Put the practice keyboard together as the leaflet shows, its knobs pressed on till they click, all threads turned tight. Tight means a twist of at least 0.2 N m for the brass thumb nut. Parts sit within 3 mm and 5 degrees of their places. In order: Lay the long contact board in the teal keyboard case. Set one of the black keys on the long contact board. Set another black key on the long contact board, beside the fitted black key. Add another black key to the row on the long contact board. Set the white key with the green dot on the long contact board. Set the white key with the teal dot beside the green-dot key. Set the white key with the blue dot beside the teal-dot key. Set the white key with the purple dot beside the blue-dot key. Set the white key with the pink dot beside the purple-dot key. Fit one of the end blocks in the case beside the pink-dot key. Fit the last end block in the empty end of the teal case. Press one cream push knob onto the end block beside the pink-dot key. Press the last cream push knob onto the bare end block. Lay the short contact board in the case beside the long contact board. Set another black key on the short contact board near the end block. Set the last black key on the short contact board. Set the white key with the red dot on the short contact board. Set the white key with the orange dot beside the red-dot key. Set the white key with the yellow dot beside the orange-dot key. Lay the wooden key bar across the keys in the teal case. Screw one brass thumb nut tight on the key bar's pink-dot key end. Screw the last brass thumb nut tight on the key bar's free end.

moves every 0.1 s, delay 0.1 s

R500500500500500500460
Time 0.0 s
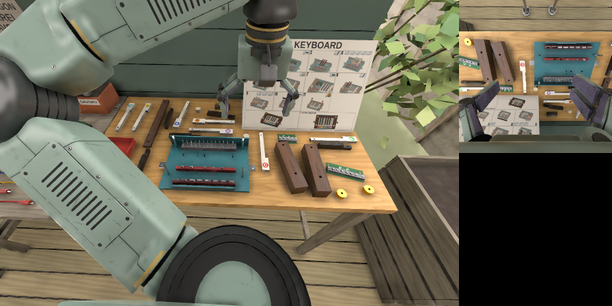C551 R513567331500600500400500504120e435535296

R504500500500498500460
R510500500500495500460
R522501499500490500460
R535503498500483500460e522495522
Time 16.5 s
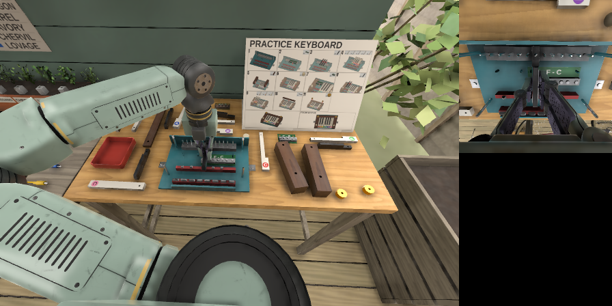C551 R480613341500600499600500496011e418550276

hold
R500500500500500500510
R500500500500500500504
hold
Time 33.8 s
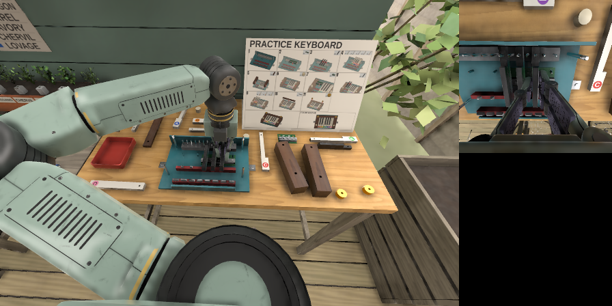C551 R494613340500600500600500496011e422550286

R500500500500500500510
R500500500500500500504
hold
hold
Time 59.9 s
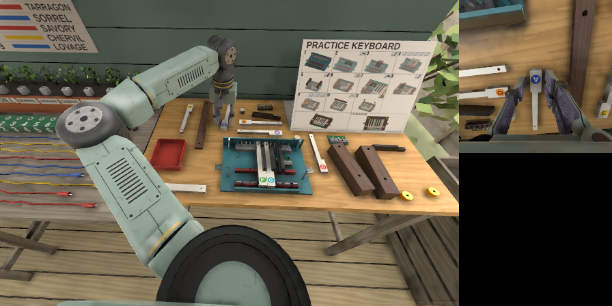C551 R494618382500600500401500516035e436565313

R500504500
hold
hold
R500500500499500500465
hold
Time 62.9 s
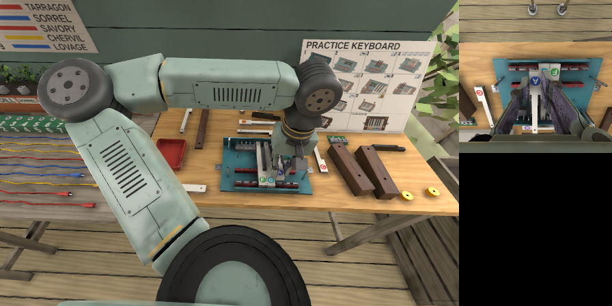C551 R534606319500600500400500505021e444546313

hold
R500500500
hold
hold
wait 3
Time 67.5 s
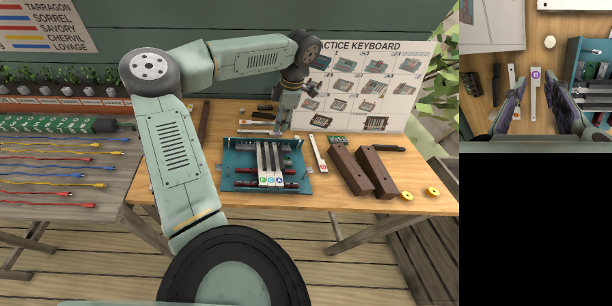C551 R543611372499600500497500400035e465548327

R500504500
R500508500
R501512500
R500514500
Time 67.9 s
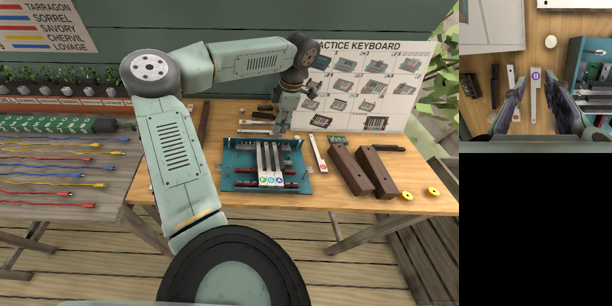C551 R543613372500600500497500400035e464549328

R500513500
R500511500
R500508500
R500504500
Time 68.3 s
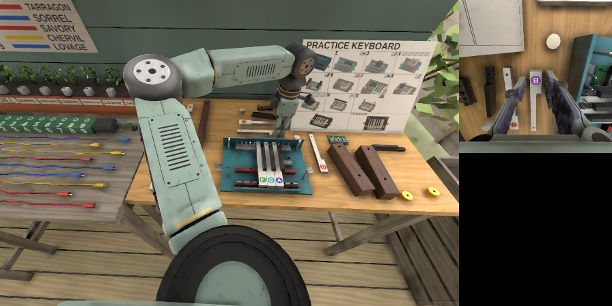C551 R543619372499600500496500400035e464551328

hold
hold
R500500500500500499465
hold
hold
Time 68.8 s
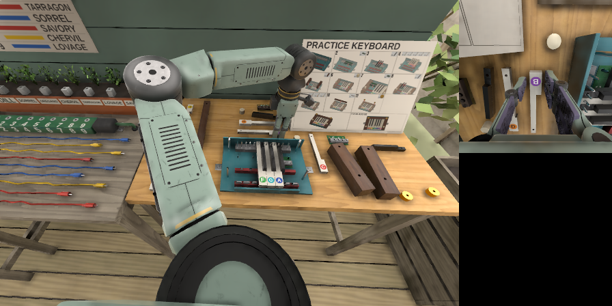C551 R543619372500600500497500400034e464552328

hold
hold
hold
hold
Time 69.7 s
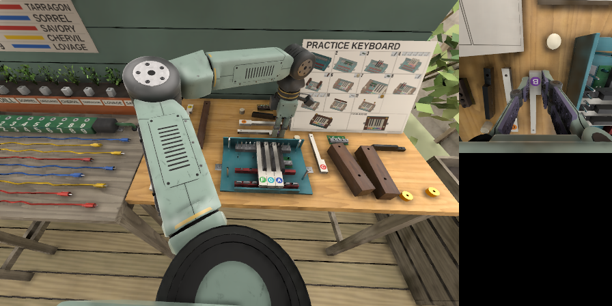C551 R543619372500600500496500400021e464552328

R499474489500509501500
R499468479500517501500
R499472467500527500500
R498482456499536500500
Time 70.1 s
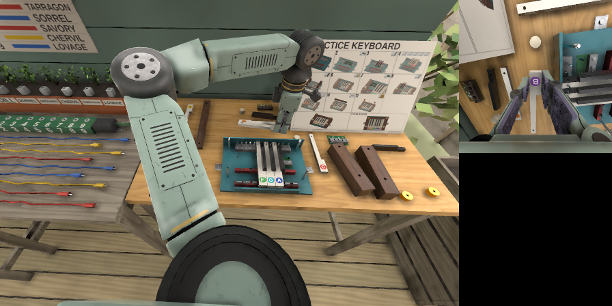C551 R543608365500600501478501402021e462547326

R498492450499542500500
R498498447499545500500
R498500444499546501500
R498500444499546501500
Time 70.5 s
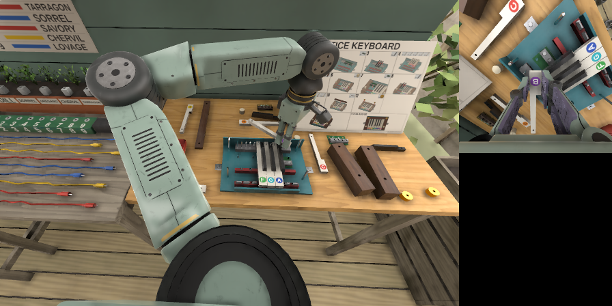C551 R542605345500600501427501432021e455547322

R498501446498545500500
R498501451498541500500
R499501461499532501500
R499501472499523501500
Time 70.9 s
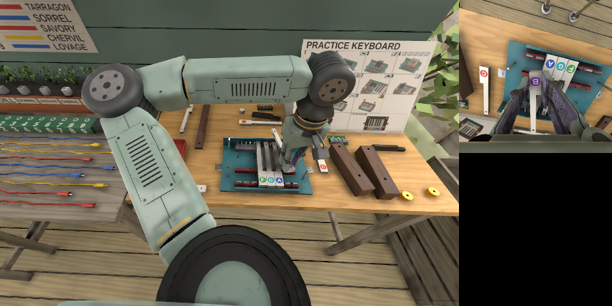C551 R541605323500600500401500487021e451552321

R500504485499513500500
R500506493499506500500
R500505498
hold
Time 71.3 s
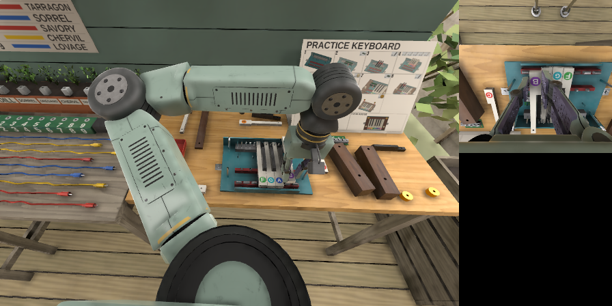C551 R541606317499600500400500504021e452554322

hold
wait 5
R500501500501500499500
R500502500
R499504500
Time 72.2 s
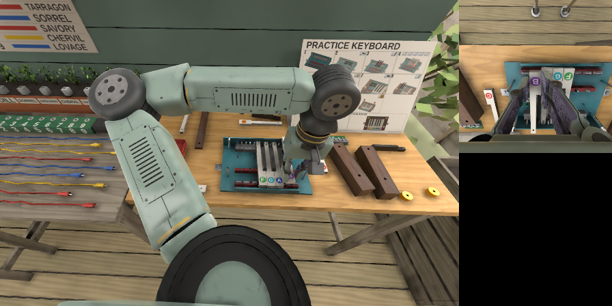C551 R541607317500600500400500504021e451555322

R500505500
R500505500
R500505500
R500505500
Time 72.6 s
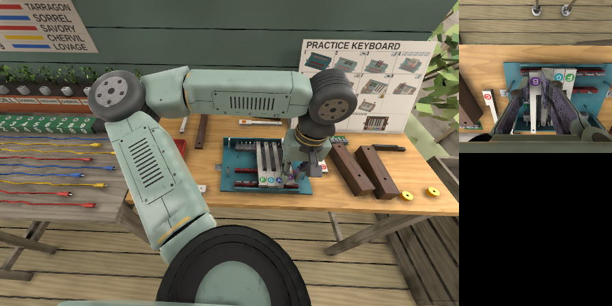C551 R541609317500600500400500503021e451556322

R500505500
R500504500
R500505500
R500505500
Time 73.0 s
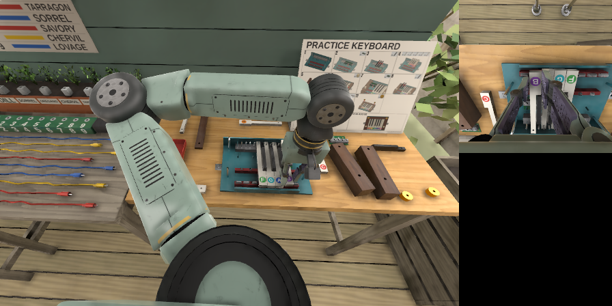C551 R541611317500600500400500504021e451557323

hold
R500501500
hold
hold
R500500500500500500510
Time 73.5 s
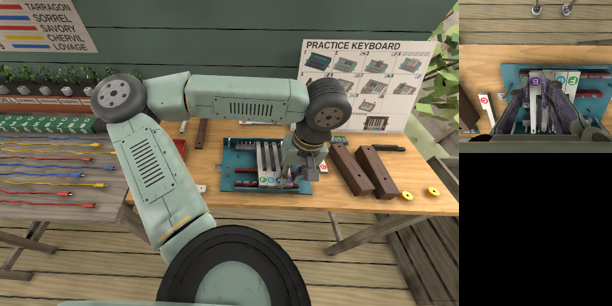C551 R541612317500600500400500504021e451557323

R500500500500500500508
hold
hold
hold
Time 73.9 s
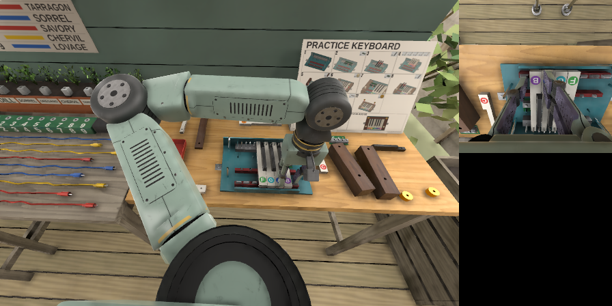C551 R541612317500600500400500504030e451557323

hold
R499492500
R495484500500498500505
R484479500500492500500
R470481500500486500500
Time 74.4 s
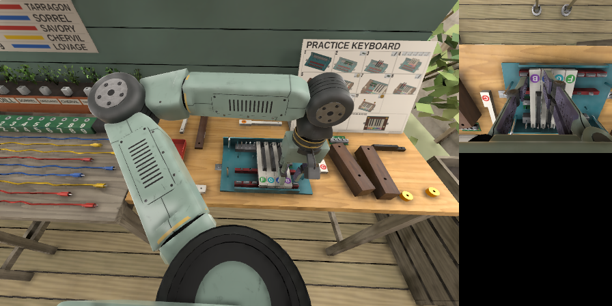C551 R540609317500600501400500503031e450556322

R453488500500479500500
R441496499499473500500
R433500499499469501500
R432501499499468501500
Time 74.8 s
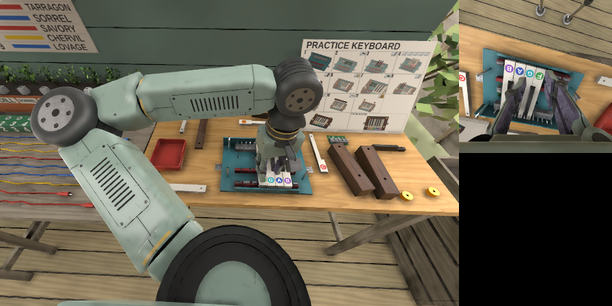C551 R522603317501600501404501474035e433556306

R431501499500468501500e459503421
R431501499500468501500e469492414
R431500499500468501500e479495418
R430500499499468501500e486504426
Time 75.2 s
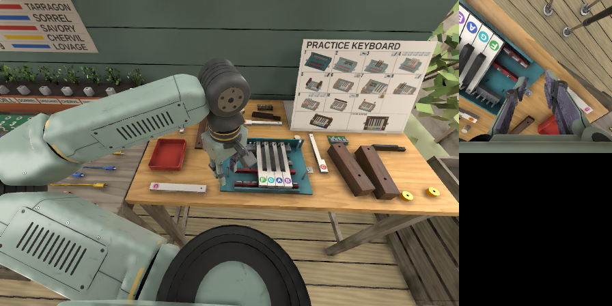C551 R493604317501600501426501433035e415558273

R431500500499468500500e496495430
R431502500500468500500e503489435
R435508499500470501500e505494449
R443516500500474501500e503506465
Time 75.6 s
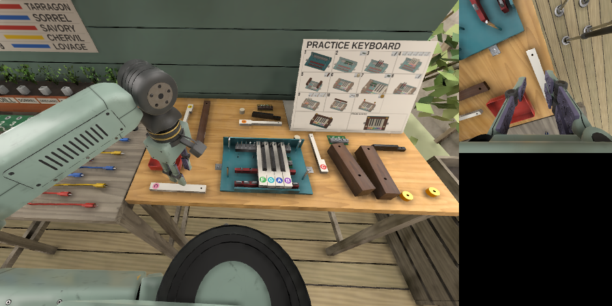C551 R464604316501600500464501407035e412557243

R458518500500480501500e502509480
R474516500500488501500
R488510500500494502500
R496504501
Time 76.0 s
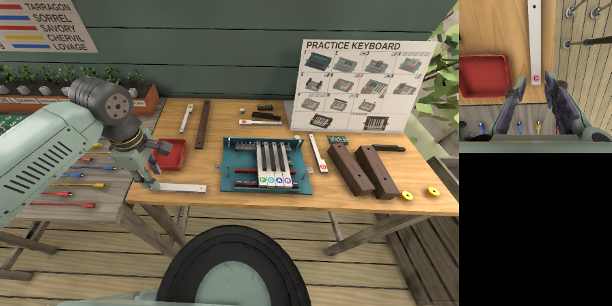C551 R446610316501600500493500400035e413560232

hold
hold
R501503500
R502508499
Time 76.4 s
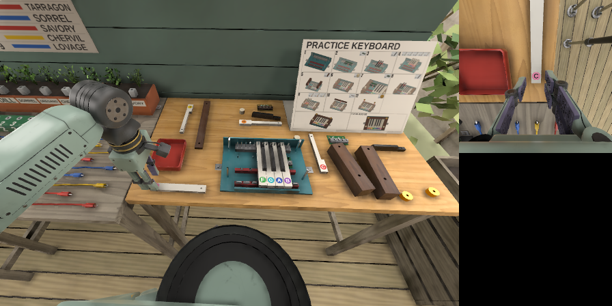C551 R445611316500600500495500400035e413560232

R502512499
R501514500
R500513500
R500511500
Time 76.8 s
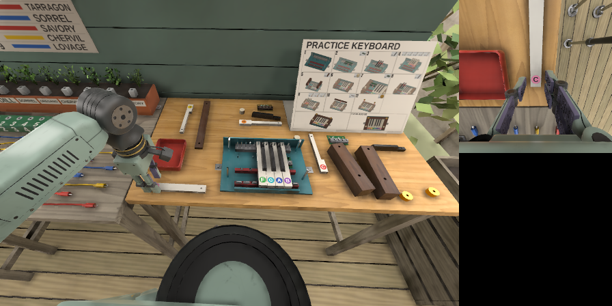C551 R445616316500600500495500400035e413562232

R500507500
R500504500
hold
hold
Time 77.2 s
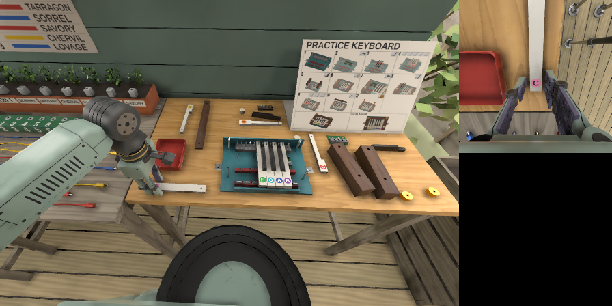C551 R445619316500600500495500400035e412564232

R500500500500500500465
hold
hold
hold
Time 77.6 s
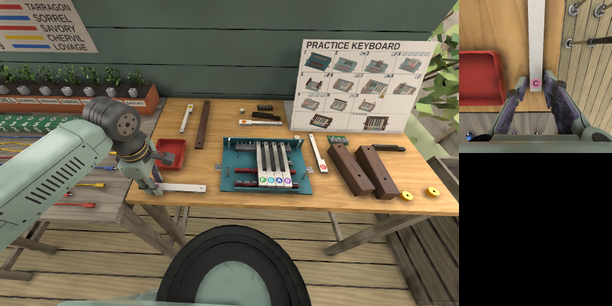C551 R445619316500600500495500400029e412564232

hold
hold
hold
hold
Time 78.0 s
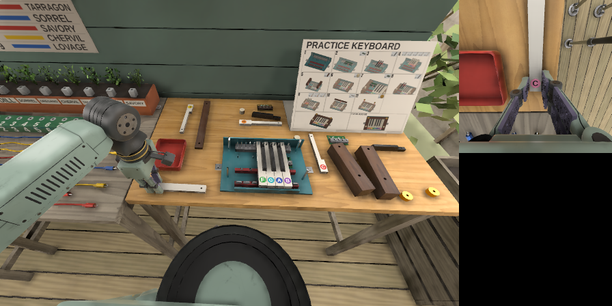C551 R445619316500600500495500400022e412564232

R500493500
R502484500
R509473500500496500500
R518465500500492500500
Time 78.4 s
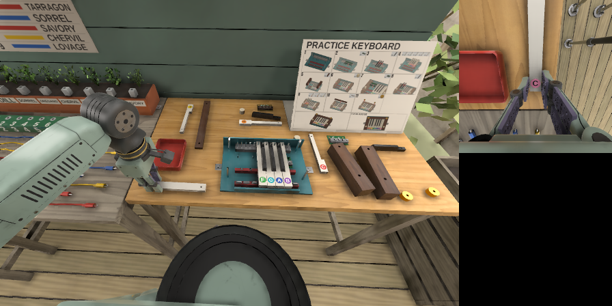C551 R446616316500600500495500400021e413562232

R533467500500485499500
R547475501500479499500
R557486501500475499500
R562495501500472499500e506476539
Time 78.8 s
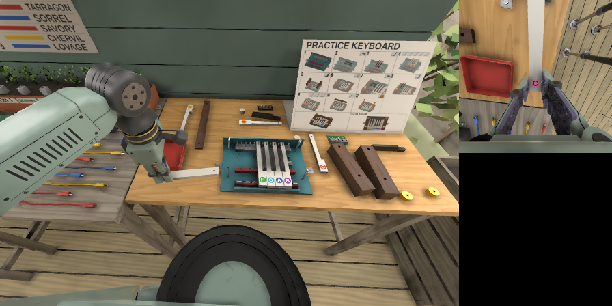C551 R458603316500600501515501401021e415551237

R565500501500471499500e502491552
R565501501500471499500e501502563
R565500500500471499500e507502569
R564500500500471498500e516500570
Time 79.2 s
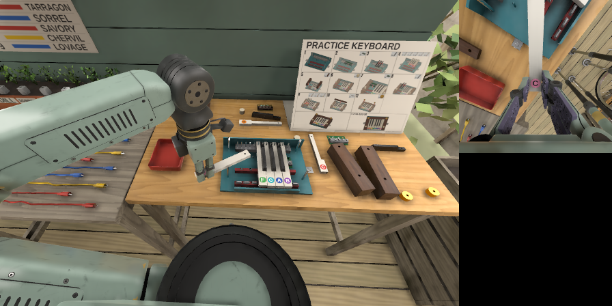C551 R485602316499600501554501416021e417544258

R565500501500471498500e523503576
R564501501500471499500e531505577
R566501501500471499500e541504577
R566501500500471499500e548501569
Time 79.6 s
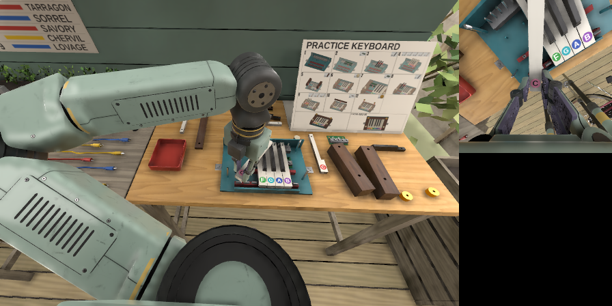C551 R511602317499600500583501445021e426544289

R562500501500472499500e552505562
R558501501500473499500e552504552
R546504501500479499500e542506537
R534508500501485499500e532509527
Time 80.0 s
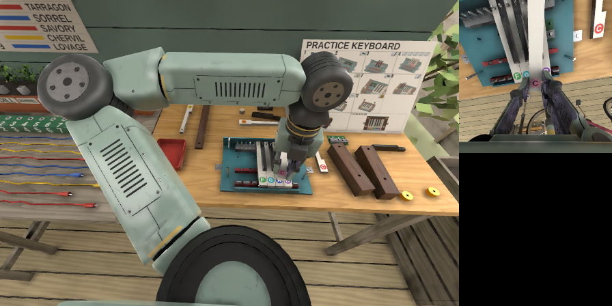C551 R537602317499600500598501482021e447545315

R519511500501492499500e517511516
R508511501
R501507500500499499500
R500503500
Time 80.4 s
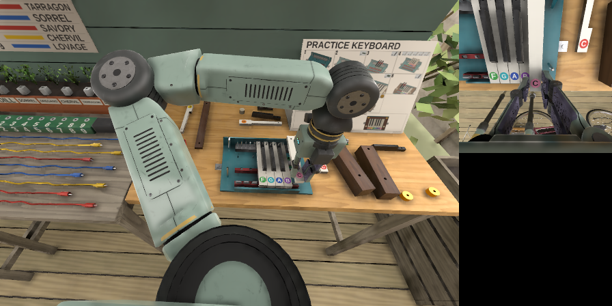C551 R547606317500600500600500496021e457548323

hold
R500500500
hold
hold
hold
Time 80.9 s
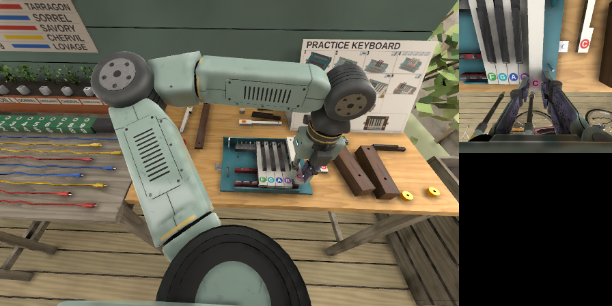C551 R547606317500600500600500497021e456548323

hold
R500501500
R500502501
R500504500
R500505500
R500505500501500500500
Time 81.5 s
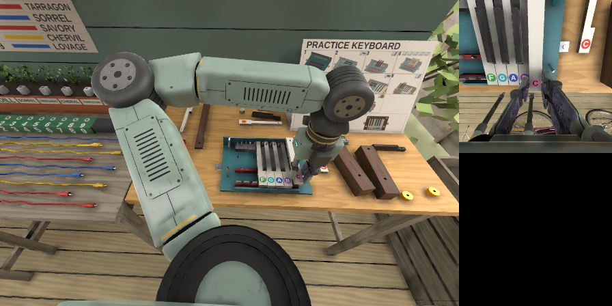C551 R547607317500600500600500497021e456548323

R500505500
R500505500
R500505500
R500505500
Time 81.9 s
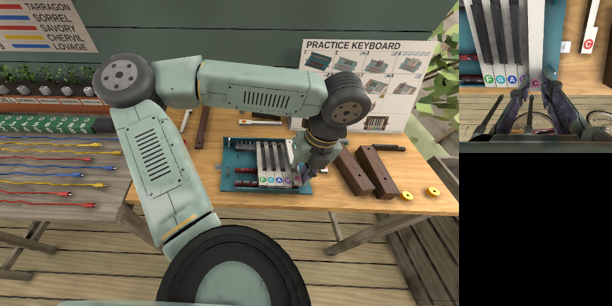C551 R547610317500600501600500497021e456549323

R500505500
R500504500
R500503500
R500502500
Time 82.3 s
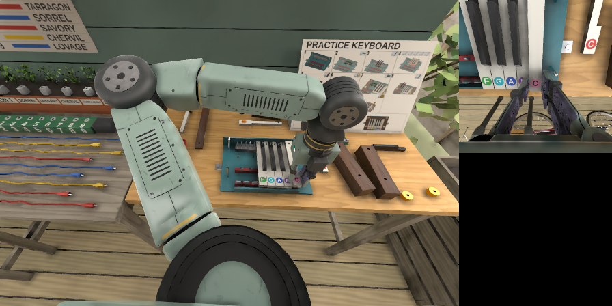C551 R547612317500600501600500497021e457550324

hold
hold
hold
R500500500500500500510
R500500500500500500508
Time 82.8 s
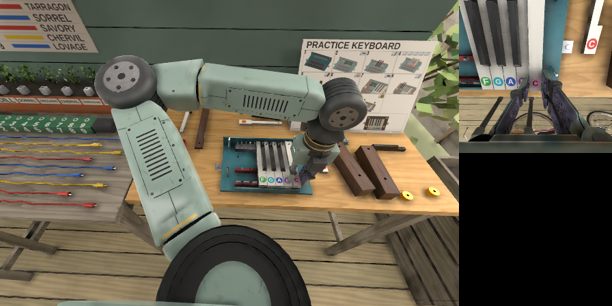C551 R547612317500600501600500497021e457550324

hold
hold
hold
hold
R500492500
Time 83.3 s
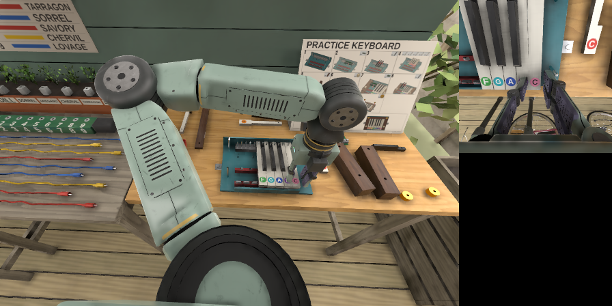C551 R547612317500600501600500497030e457550324

R500485500
R501480501
R503480501500500500524
R513487506500498500500
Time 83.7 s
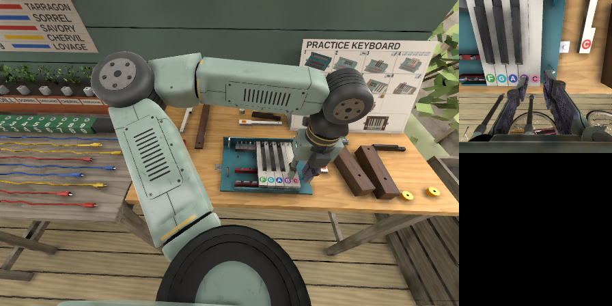C551 R547607317500600501600500497030e457548323

R524496511499497501500
R538500518499495501500e539497518
R550500523500494500500e551511525
R557500526501493500500e557516525
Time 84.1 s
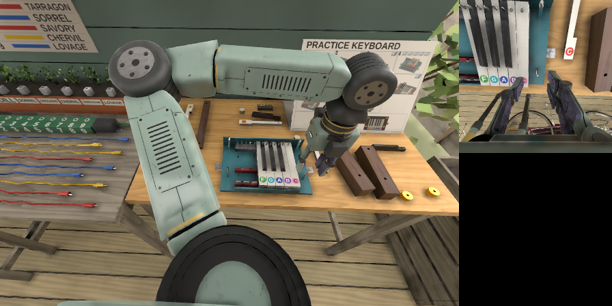C551 R557603322500600500600500501049e467545327

R559501527501493500500
R556500525501493499500
R549500522501494499500
R535501517501496499500
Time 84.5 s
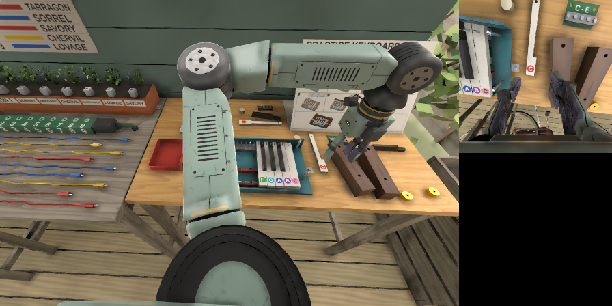C551 R580604333499600500599501511054e491549335

R522502511501498499500
R510501505
hold
R500500500
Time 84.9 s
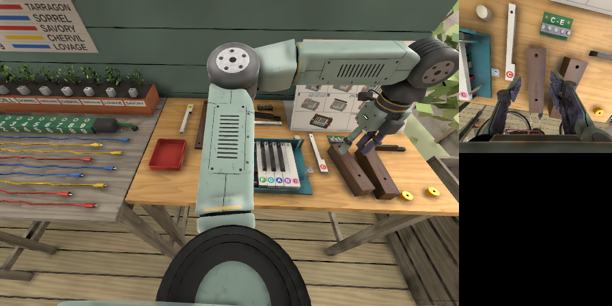C551 R591604338499600500599501515054e501549335

hold
R500501500
R500505501500499500500
R500510501
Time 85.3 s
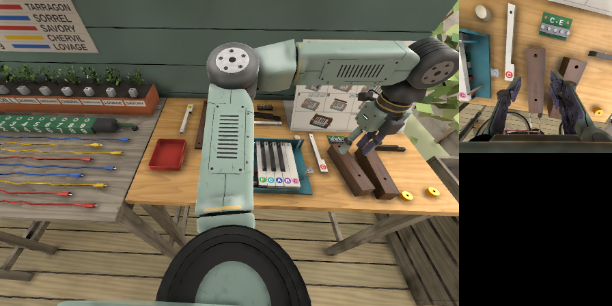C551 R591604338500600501599500515054e501549335

R500515501
R500517501
R500515501
R500512500
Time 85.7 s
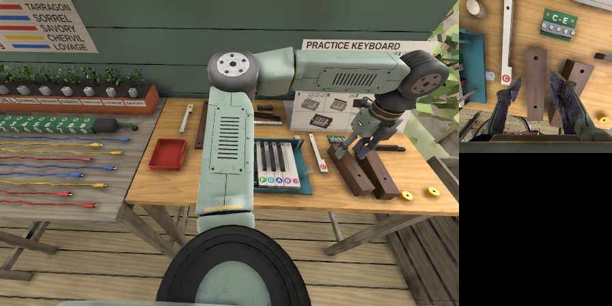C551 R591610338500600500599500516054e501552336

R500508500
R500504500
R500502500
hold
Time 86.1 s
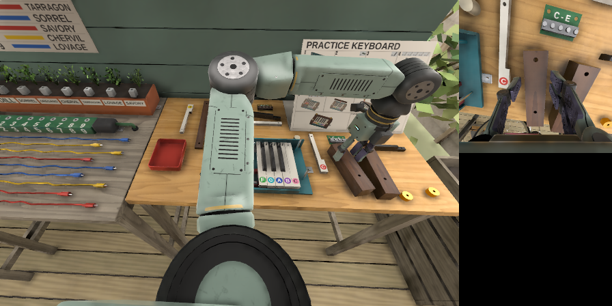C551 R591613338500600500599500516054e501553337

R500500500
R500499500500500500460
R500499500500500500460
R500500500500500500460
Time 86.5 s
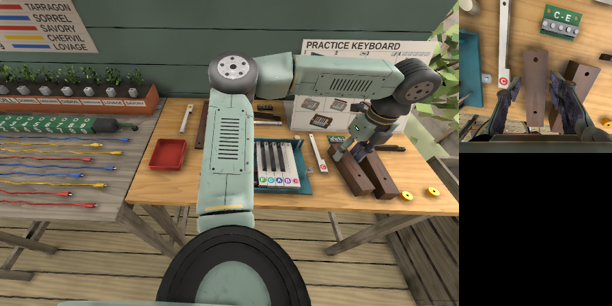C551 R591613338500600500599500516051e501553337

R500500500500500500460
R500500500500500500460
hold
hold
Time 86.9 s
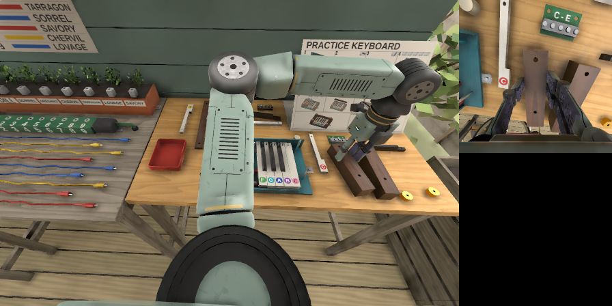C551 R591613338500600500599500516040e501553337

hold
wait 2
R500494500
R497487500
R489475500500502500500
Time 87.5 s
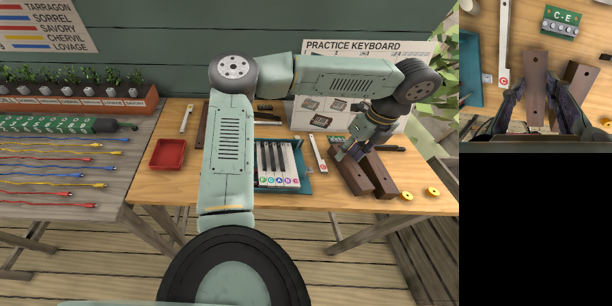C551 R591613338500600500599500516039e501553336

R479466501499504500500
R466462501499505500500
R454467502500507500500e457491492
R446477502500508500500
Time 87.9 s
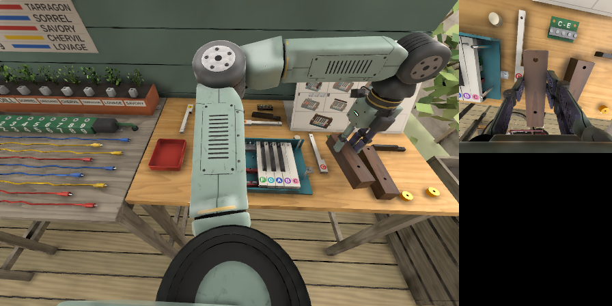C551 R583600338500600500599500511039e493547334

R446488502499508501500
R454495502499507501500
R465499501499505501500
R479503501500503501500
